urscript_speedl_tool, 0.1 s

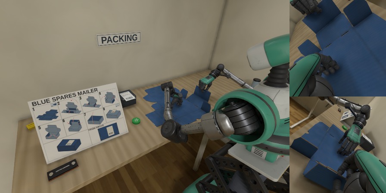R 464 572 1013, -17 98 -9, -86 -20 -47, 0, tips 18 35 106, 19 49 107, 6 45 63, -10 42 57, -22 42 51. L 245 639 913, -1 100 1, -79 0 -61, 69, tips 15 -5 124, 21 -91 126, 5 -88 125, -12 -91 122, -28 -92 108. Base. Camera 1456, 2 52 85, 100 -3 0

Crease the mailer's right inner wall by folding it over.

speedl(in_tool([-0.001, 0.125, -0.050, 0.85, -0.09, -0.01]), a=5) # right
rq_move(255) # right
set_thumb([0.000, 0.000, 0.000]) # right
set_index([0.000, 0.000, 0.000]) # right
set_middle([0.000, 0.000, 0.000]) # right
set_ring([0.000, 0.000, 0.000]) # right
set_little([0.000, 0.000, 0.000]) # right
speedl(in_tool([0.000, 0.000, 0.000, 0.00, 0.00, 0.00]), a=5) # left
rq_move(66) # left
set_thumb([0.000, 0.000, 0.000]) # left
set_index([0.000, 0.000, 0.000]) # left
set_middle([0.000, 0.000, 0.000]) # left
set_ring([0.000, 0.000, 0.000]) # left
set_little([0.000, 0.000, 0.000]) # left
set_base([0.000, 0.000, 0.00])
